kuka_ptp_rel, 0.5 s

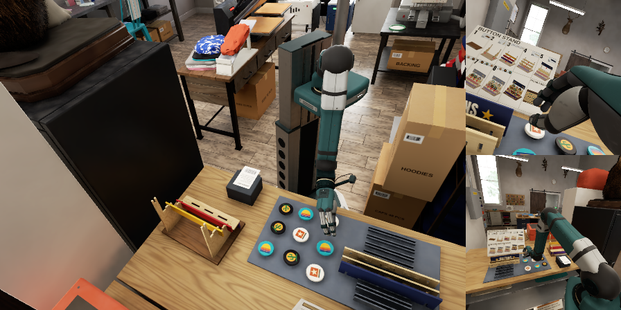R joints 45 55 112 -62 25, 527 -428 1007, 62 -27 -74, 31 -78 55, 14, tips 15 33 125, 24 61 125, 7 61 125. Torso joints 782. Base. Camera 831 -872 1845, -67 31 -68, 52 84 -13

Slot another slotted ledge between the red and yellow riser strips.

PTP_REL {A1 -8.99, A2 5.83, A3 -9.80, A4 3.74, A5 4.28}
GRIP(13.5)
